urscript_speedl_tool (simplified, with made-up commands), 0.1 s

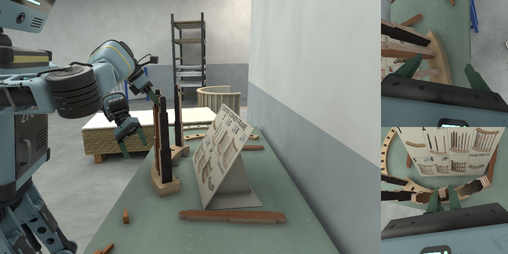R -116 160 872, 56 82 17, 28 0 -96, 18. L -227 349 916, 41 74 -54, -74 61 28, 100. Base. Camera 471, -1 27 96, 100 2 0

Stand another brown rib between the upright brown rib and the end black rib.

right: speedl(in_tool([-0.042, 0.004, 0.047, 0.00, 0.00, 0.00]), a=5)
right: rq_move(254)
left: speedl(in_tool([0.000, 0.000, 0.000, 0.00, 0.00, 0.00]), a=5)
left: rq_move(23)
set_base([0.000, 0.000, 0.00])
